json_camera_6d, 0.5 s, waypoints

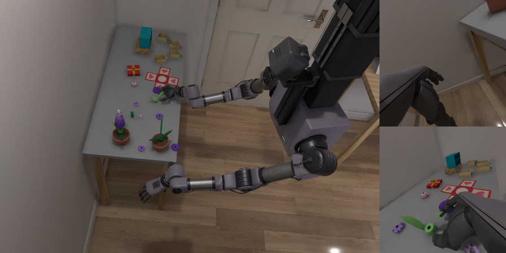R -169 -180 1971, -79 53 32, -23 -74 63, 25, tips 15 19 124, 23 74 125, 5 44 74, -11 40 66, -27 38 59. L -188 334 1673, -11 58 80, 97 -11 22, 96, tips 15 12 123, 26 -105 124, 5 -106 125, -16 -106 122, -40 -102 103. Base. Camera 2296, 11 -58 -80
{"right": {"position": [-0.169, -0.180, 1.971], "rotation": [-0.573, -0.422, -0.702, -0.233, -0.738, 0.633], "gripper": 0.025, "thumb": [0.015, 0.019, 0.124], "index": [0.023, 0.074, 0.125], "middle": [0.005, 0.044, 0.074], "ring": [-0.011, 0.040, 0.066], "little": [-0.027, 0.038, 0.059]}, "left": {"position": [-0.188, 0.334, 1.673], "rotation": [-0.214, -0.805, 0.554, 0.970, -0.108, 0.217], "gripper": 0.096, "thumb": [0.015, 0.012, 0.123], "index": [0.026, -0.105, 0.124], "middle": [0.005, -0.106, 0.125], "ring": [-0.016, -0.106, 0.122], "little": [-0.040, -0.102, 0.103]}, "base": [0.000, 0.000, 0.000]}

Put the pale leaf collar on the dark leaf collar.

{"right": {"position": [-0.200, -0.164, 1.973], "rotation": [-0.568, -0.425, -0.705, -0.233, -0.738, 0.633], "gripper": 0.014, "thumb": [0.015, 0.026, 0.124], "index": [0.023, 0.066, 0.125], "middle": [0.005, 0.044, 0.074], "ring": [-0.011, 0.040, 0.066], "little": [-0.028, 0.037, 0.058]}, "left": {"position": [-0.188, 0.334, 1.673], "rotation": [-0.213, -0.805, 0.554, 0.970, -0.108, 0.217], "gripper": 0.096, "thumb": [0.015, 0.012, 0.123], "index": [0.026, -0.105, 0.124], "middle": [0.005, -0.106, 0.125], "ring": [-0.016, -0.106, 0.122], "little": [-0.040, -0.102, 0.103]}, "base": [0.000, 0.000, 0.000]}
